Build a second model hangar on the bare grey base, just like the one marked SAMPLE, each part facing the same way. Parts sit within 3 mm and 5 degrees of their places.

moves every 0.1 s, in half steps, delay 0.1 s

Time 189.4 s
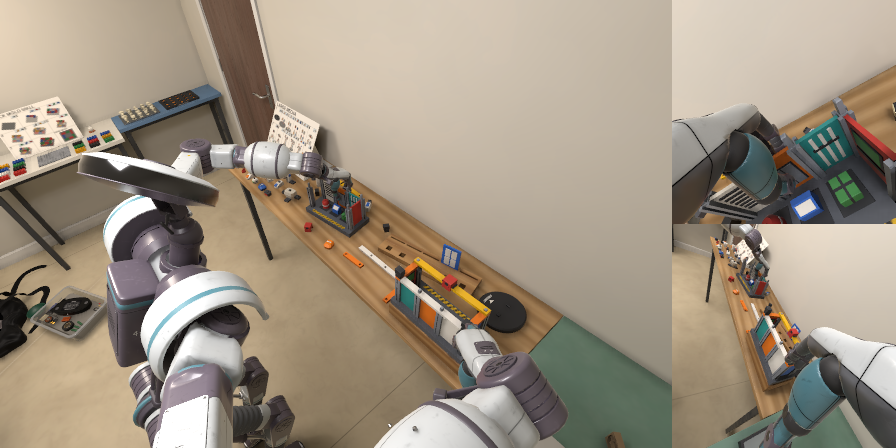C543 R551679327500600500512500599119t521486652i530630654m506630654e462609236 L486738557502600506430505429022t521463653i530421654m506421655e351668543

L500472500
L501444502e499474503
L504422498
L509416492
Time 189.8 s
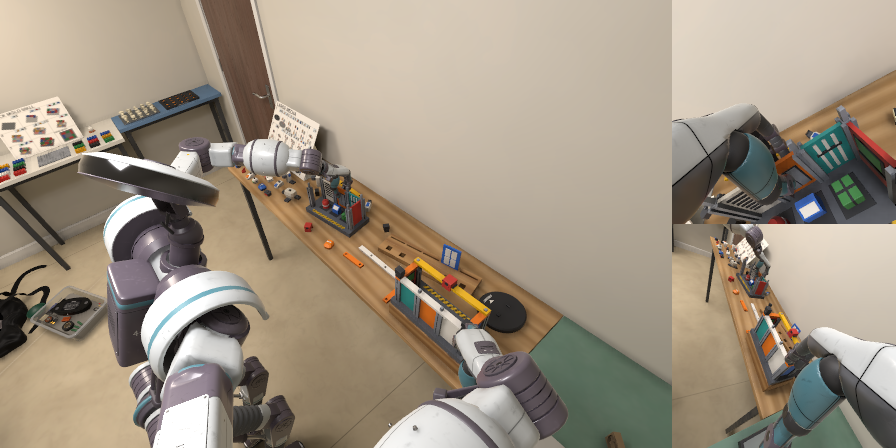C543 R551679328500600500512500599119t521486652i530630654m506630654e462609236 L486732557502600506430505429023t521464653i530421654m506421655e350665544

L529428472
L553448451500498500500e556482504
L570474435e581490502
L579490426501498502500e593498499
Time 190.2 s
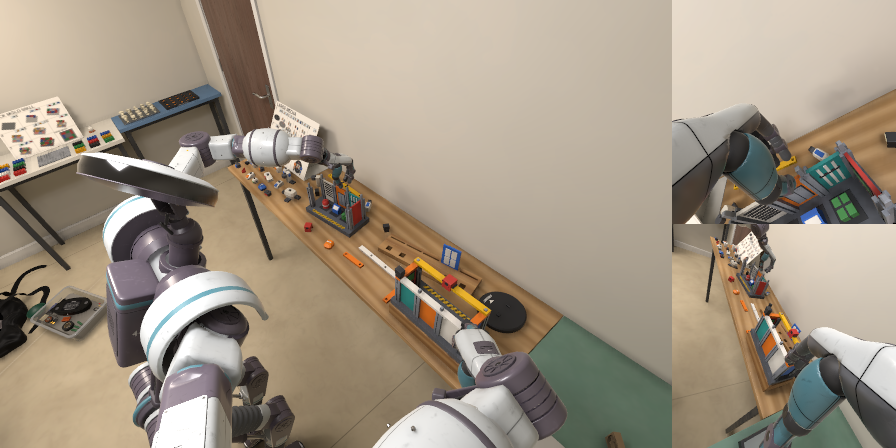C543 R551679327500600500512500599119t521486652i530630654m506630654e462609236 L494716549503600505430506429023t521464653i530421654m506421655e361660544

L580502424499498503500e596506495
L578500424500498500500e598504490
L578500424500498500500e597502486
L578500423500498500500e597504482
